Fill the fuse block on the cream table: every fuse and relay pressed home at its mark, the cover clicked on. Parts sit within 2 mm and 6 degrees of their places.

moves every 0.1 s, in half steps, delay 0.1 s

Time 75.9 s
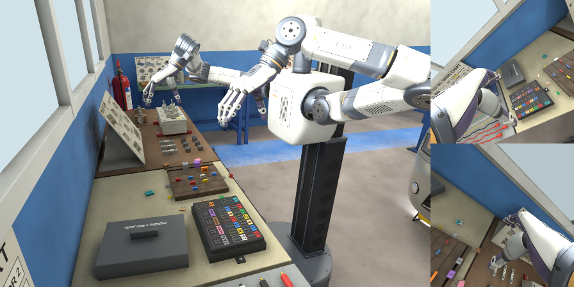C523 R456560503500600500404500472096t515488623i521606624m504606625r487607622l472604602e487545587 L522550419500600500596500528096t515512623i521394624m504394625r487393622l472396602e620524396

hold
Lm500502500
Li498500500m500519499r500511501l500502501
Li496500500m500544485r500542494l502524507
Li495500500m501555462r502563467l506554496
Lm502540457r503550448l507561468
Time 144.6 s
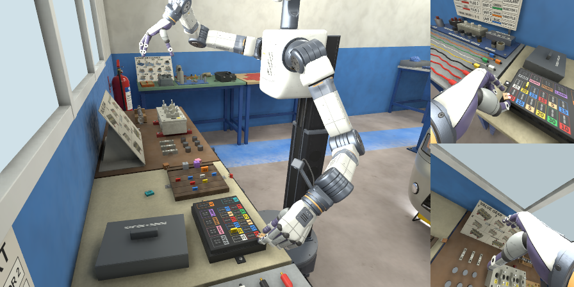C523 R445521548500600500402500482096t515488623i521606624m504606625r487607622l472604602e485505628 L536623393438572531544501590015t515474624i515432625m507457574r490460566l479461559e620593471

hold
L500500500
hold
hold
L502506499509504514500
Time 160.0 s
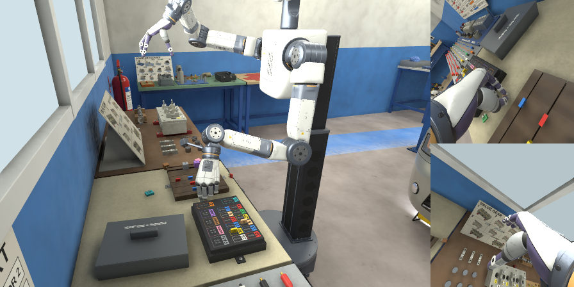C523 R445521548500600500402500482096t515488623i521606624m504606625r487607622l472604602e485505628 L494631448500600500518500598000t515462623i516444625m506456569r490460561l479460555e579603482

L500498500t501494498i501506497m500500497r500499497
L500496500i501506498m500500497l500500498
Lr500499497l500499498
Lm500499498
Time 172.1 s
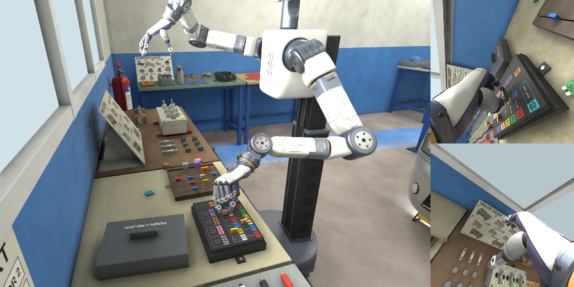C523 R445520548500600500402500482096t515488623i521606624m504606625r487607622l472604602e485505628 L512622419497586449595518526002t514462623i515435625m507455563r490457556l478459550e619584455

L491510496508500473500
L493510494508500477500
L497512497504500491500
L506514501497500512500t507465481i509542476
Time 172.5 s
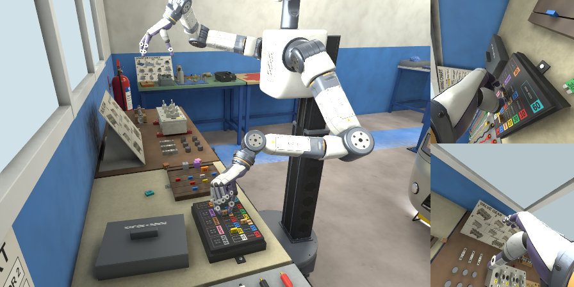C523 R445521548500600500402500482096t515488623i521606624m504606625r487607622l472604602e485505628 L511622419508587452596506527002t515463623i515436625m507455563r490457556l478459550e613583449

L514514503494500525500
L514512503495500519500
L506512499
L497512497505500487500t508469483i510545474
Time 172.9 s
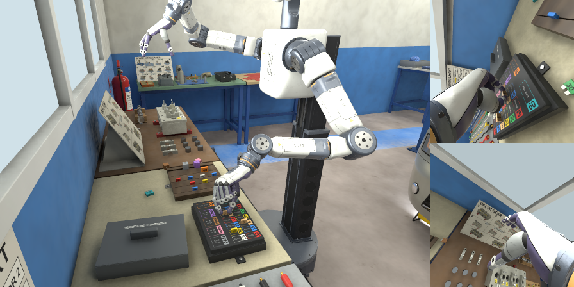C523 R445520548500600500402500482096t515488623i521606624m504606625r487607622l472604602e485505628 L512622419497586449595519526001t514461622i515434625m507455563r490457556l478459550e619584455

L491512496508500475500
L493512494507500479500
hold
L504512499499500504500
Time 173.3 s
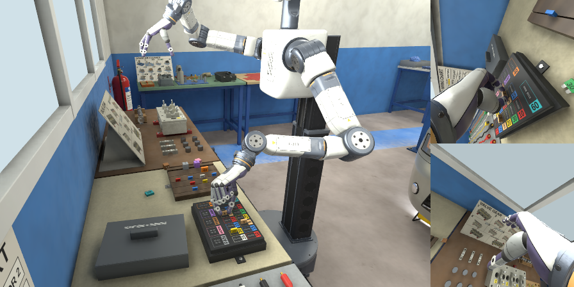C523 R445520548500600500402500482096t515488623i521606624m504606625r487607622l472604602e485505628 L511622419507587452596507527002t514462622i515435625m507455563r490457556l478459550e614583449

L508510500497500514500
L504506499498500508500
L500504498502500499500
L498502500
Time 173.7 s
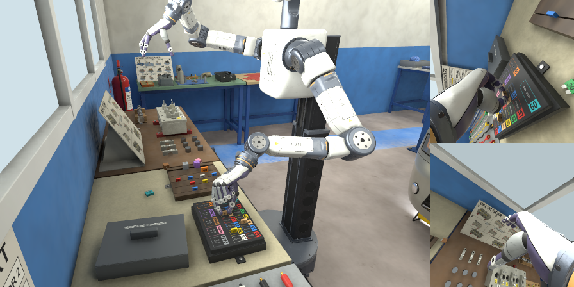C523 R445521548500600500402500482096t515488623i521606624m504606625r487607622l472604602e485505628 L512622419503587451596511526002t515462622i515435625m507455563r490457556l478459550e616583451

hold
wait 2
Lt504482493i504524491
Lt501500500i500501500
Lt500502500i500498500
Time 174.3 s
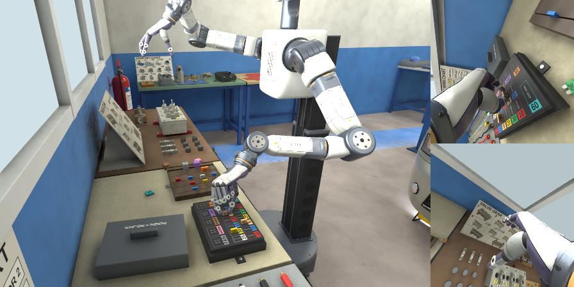C523 R445520548500600500402500482096t515488623i521606624m504606625r487607622l472604602e485505628 L511622419504587451596511527003t514463623i515435625m507455563r490457556l478459550e616583451

Lt500502500i500497500
hold
Lt501501500
L500492500500498500500
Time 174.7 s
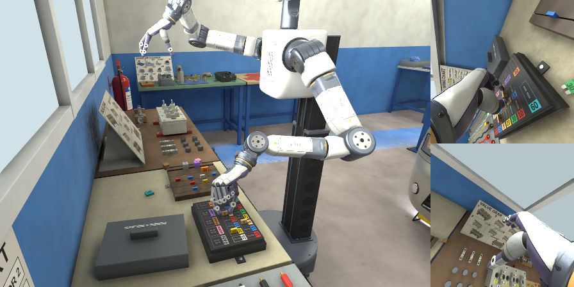C523 R445520548500600500402500482096t515488623i521606624m504606625r487607622l472604602e485505628 L511622419504587451596511527006t514464622i515432625m507455563r490457556l478459550e616583451

L502474500501494502500
L502466511505480505500i500501500
L504472528510462509500t500505501m500501503r500501502l500501501e473538537
L507484541514450512500t500506501i500503500m500501506r500502505l501502505
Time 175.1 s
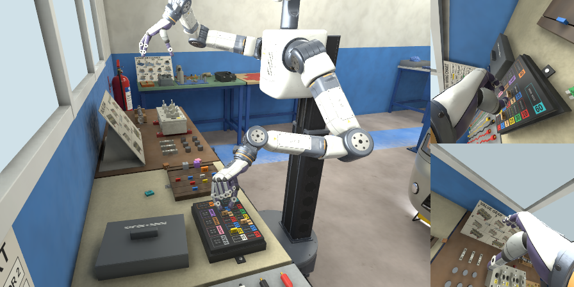C523 R445520548500600500402500482096t515488623i521606624m504606625r487607622l472604602e485505628 L512617421507589455591513540007t515466623i515432625m507456563r490457556l478459551e613587454

L507492547515446514500t500506501i500502500m499500507r500501504l501501504
L507498547513446515500t500499501i500504500m499500509r500502508l501501507
L507500547511446515500
L510500546508444516500i500504501
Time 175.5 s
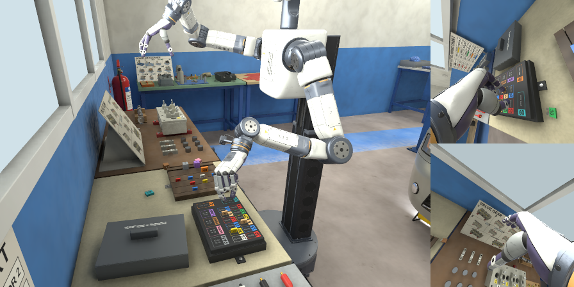C523 R445521548500600500402500482096t515488623i521606624m504606625r487607622l472604602e485505628 L514616431512594468567516572008t515469624i515436625m506457573r490460565l478461558e605597470

L509502547506444518500t501496499i501504499m500500501
L509506547504446517500t502485495i503515495m500500497r500500498l501500499e466526572
L510512546504448519500t500501500i500501500m500499500r500500501l500500501e474516547
L510518544502448519500i499496502m500500501r500500501l500500501e480510538
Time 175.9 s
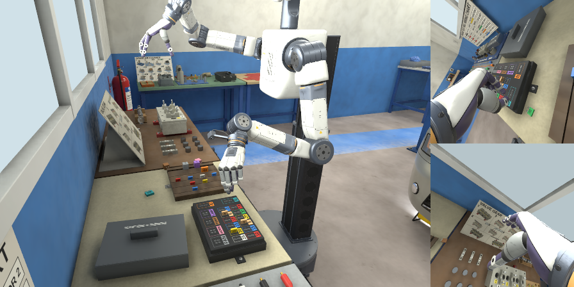C523 R445521548500600500402500482096t515488623i521606624m504606625r487607622l472604602e485505628 L516617441509597477532519593000t516460622i517445623m506456573r490460565l479461559e598603484

L511524542500448518500e477510552
L508526537498450518500t500503501e477510560
L507526532496456516500
L503520523496468509500
